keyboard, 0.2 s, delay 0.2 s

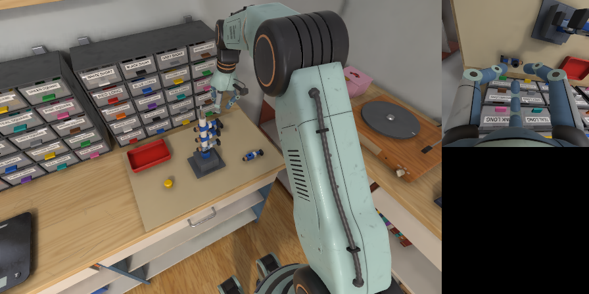R 2 516 601, -9 100 -3, -97 -10 -20, 32, tips 0 -24 147, 21 12 146, -20 12 146. Base. Head -28 52. Camera 693, 0 78 62, 100 0 0

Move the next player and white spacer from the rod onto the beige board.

> d1 r32 s29 j1
